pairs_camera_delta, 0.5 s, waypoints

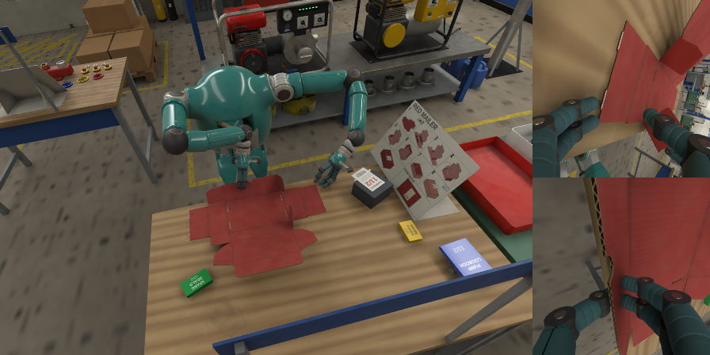R -111 38 1289, -8 94 33, 13 34 -93, 0, tips 0 -9 144, 12 7 146, -12 5 145. L 236 17 1273, -60 78 19, -57 -26 -78, 49, tips 0 34 146, 12 -33 147, -12 -33 146. Base. Camera 1812, -8 -67 -73

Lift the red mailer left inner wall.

R: position x=-1 y=-11 z=-25 rotation rx=+7.8 ry=-1.5 rz=+1.0 thumb thumb_x=+0 thumb_y=+20 thumb_z=-11 index index_x=+0 index_y=-17 index_z=-9 middle middle_x=+0 middle_y=-15 middle_z=-8 | L: position x=+0 y=+0 z=+0 grip=+1 thumb thumb_x=+0 thumb_y=+0 thumb_z=+0 index index_x=+0 index_y=+0 index_z=+0 middle middle_x=+0 middle_y=+0 middle_z=+0 | base forward=+0 left=+0 turn_left=+0.0
